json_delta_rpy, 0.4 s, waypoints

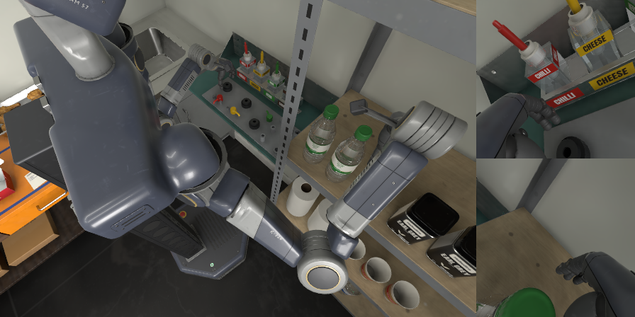R 493 -356 1230, 0 0 -100, 94 34 0, 96, tips 15 -12 123, 21 106 124, 4 106 125, -13 107 122, -28 104 102. L 453 325 966, 0 0 -100, -92 -38 0, 68, tips 15 -5 125, 23 -89 126, 6 -88 126, -10 -41 66, -21 -39 59. Base. Camera 59 -432 1744, 23 43 -87, 82 -57 -7

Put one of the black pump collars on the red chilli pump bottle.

{"right": {"position": {"x": -0.1, "y": -0.2, "z": 0.0}, "rotation": {"roll": 0.0, "pitch": 0.0, "yaw": -0.1}}, "left": {"position": {"x": -0.3, "y": 0.9, "z": -31.8}, "rotation": {"roll": 0.1, "pitch": 0.0, "yaw": 0.0}, "grip": 0.60, "thumb": {"thumb_x": 0.1, "thumb_y": -5.7, "thumb_z": 0.0}, "index": {"index_x": 0.0, "index_y": 7.3, "index_z": 0.0}, "middle": {"middle_x": 0.0, "middle_y": 9.5, "middle_z": 0.0}, "ring": {"ring_x": 0.0, "ring_y": 0.1, "ring_z": -0.4}, "little": {"little_x": 0.5, "little_y": -0.2, "little_z": -0.5}}, "base": {"forward": 0.1, "left": 0.0, "turn_left": 0.0}}
